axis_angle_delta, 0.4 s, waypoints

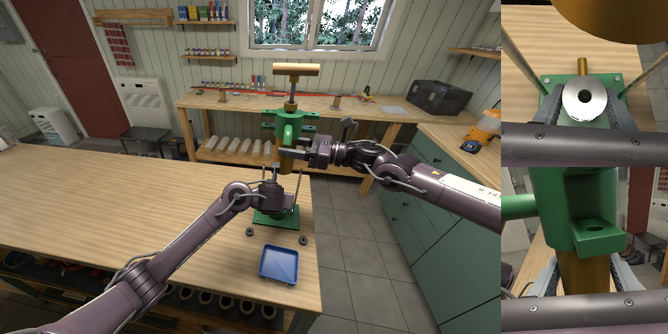R 628 -8 307, 21 98 -5, 98 -22 0, 58. L 613 -1 105, 70 -10 -71, -14 -99 0, 50. Base. Camera 147 12 588, 79 13 -61, 16 -99 0

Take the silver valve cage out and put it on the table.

right position: -0.1 0.1 0.7; rotation: 0.93 -0.36 -0.01 0.9; gripper: 4.8
left position: -7.4 5.0 -1.6; rotation: 0.00 -0.05 -1.00 5.4; gripper: 4.0
base: 0.0 0.0 0.0
